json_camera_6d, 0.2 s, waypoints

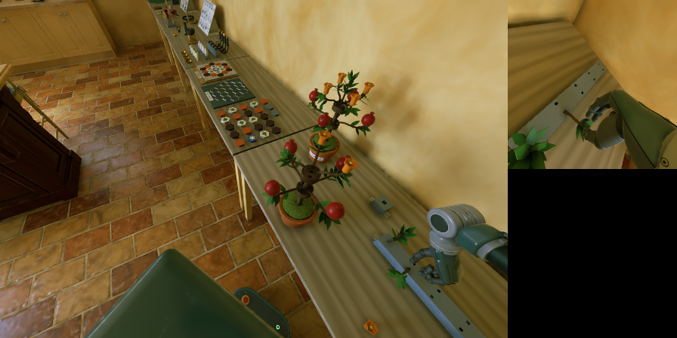R 506 297 563, -18 53 83, 56 75 -36, 18, tips 15 30 124, 24 63 125, 6 63 125, -10 40 66, -22 39 60. Base. Camera 1593, 0 -61 -79
{"arm": {"position": [0.506, 0.297, 0.563], "rotation": [0.809, -0.394, 0.435, 0.558, 0.748, -0.359], "gripper": 0.018, "thumb": [0.015, 0.030, 0.124], "index": [0.024, 0.063, 0.125], "middle": [0.006, 0.063, 0.125], "ring": [-0.010, 0.040, 0.066], "little": [-0.022, 0.039, 0.060]}, "base": [0.000, 0.000, 0.000]}

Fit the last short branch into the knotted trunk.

{"arm": {"position": [0.526, 0.322, 0.583], "rotation": [0.875, -0.316, 0.368, 0.456, 0.795, -0.400], "gripper": 0.018, "thumb": [0.015, 0.030, 0.124], "index": [0.024, 0.063, 0.125], "middle": [0.006, 0.063, 0.125], "ring": [-0.010, 0.041, 0.066], "little": [-0.021, 0.039, 0.060]}, "base": [0.000, 0.000, 0.000]}
